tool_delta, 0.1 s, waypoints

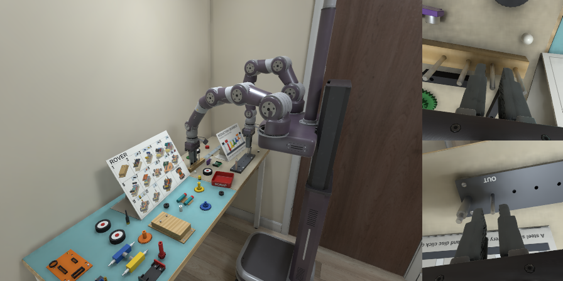R 246 582 1325, 0 100 -1, -49 -1 -87, 18. L -119 618 1193, 0 100 0, -50 0 -87, 20. Base. Camera 684, 0 38 92, 100 1 0

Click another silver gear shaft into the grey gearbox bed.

R500500500501500501500 L500500500500500499480 B500500500
